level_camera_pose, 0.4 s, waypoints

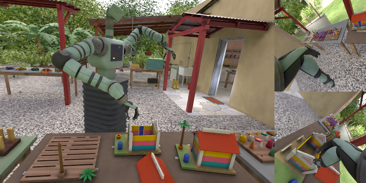R -11 375 754, 2 100 0, 99 -2 11, 19, tips 12 24 104, 18 55 105, 3 55 105. L 305 49 1383, 0 100 0, -93 0 38, 81, tips 13 10 103, 18 -89 104, 3 -90 105. Base. Camera 1280, 2 27 96, 100 -6 0
R497594438502600500599498511019t500500500i500500500m500500500 L576512596500600500407500538081t500500500i500500500m500500500 B500500500

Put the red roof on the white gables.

R512571415501600500599499517021t500499500i500501500m500501500
